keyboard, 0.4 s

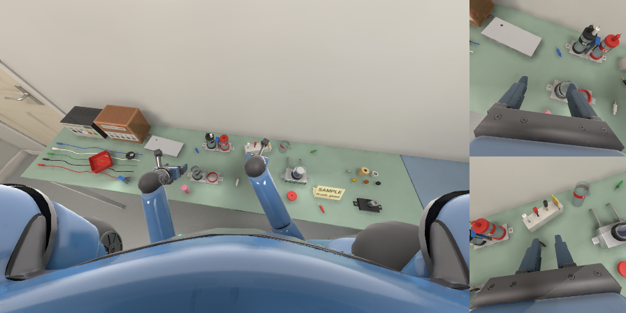R 110 674 392, 18 76 62, 96 0 -28, 30. L -274 674 338, 1 76 64, 100 0 -1, 78. Base. Camera 832, 0 86 51, 100 0 0

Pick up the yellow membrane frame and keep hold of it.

B 24 -99 1.4
